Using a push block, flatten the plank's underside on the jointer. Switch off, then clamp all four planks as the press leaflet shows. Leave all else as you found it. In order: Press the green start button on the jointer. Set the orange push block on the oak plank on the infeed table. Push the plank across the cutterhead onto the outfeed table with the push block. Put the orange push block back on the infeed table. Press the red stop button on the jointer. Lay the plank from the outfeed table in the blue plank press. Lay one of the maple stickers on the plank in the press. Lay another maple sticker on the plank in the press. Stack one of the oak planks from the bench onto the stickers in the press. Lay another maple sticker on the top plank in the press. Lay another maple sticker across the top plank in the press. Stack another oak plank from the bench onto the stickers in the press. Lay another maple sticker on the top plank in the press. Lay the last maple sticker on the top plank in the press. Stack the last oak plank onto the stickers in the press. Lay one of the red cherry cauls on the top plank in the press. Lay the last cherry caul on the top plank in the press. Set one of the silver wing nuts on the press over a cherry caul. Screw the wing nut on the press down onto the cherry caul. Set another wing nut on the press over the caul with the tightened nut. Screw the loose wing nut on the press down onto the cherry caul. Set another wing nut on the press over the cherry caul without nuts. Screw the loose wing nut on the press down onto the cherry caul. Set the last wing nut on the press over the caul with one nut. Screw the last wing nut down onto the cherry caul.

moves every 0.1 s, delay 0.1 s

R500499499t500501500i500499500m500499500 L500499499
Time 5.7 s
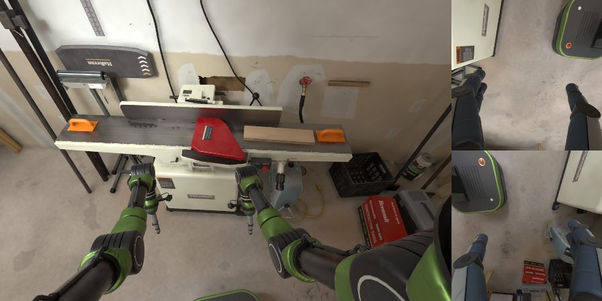C552 R524740343500600500482500598126t500425646i512574647m488574647e543652283 L426734342500600500518500402126t500575645i512426647m488426647e436644280

R506494509503500502500t500509500i500491500m500491500 L511505495504501503500
R514485525506501504500t500512500i500488500m500488500 L528513490509504507500
R524477539510501506500t500511499i500489499m500489499 L543519482514506510500
R530471545512501507500t500510499i500490499m500490499 L551518476517507511500
R535468545513501506500t500511500i500489500m500489500 L552513470519506510500
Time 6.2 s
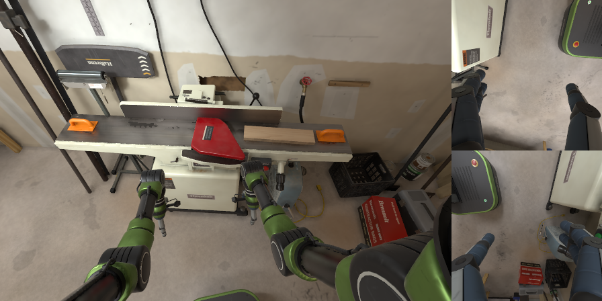C552 R529735353495600508483491598102t500440645i512559647m488559647e546652284 L437739338491599512513513402126t500575645i512426647m488426647e443651267

R537467544514501506500t500512500i500488500m500488500 L550507466521506508500
R539466542514501504500t500512500i500488500m500488500 L546499462522506506500
R541465539514501504500t500512500i500488500m500488500 L542491458522506505500
R543464536513501502500t500512500i500488500m500488500 L538482455522506503500
R545463533513500502500t500512500i500488500m500488500 L535474453522506501500
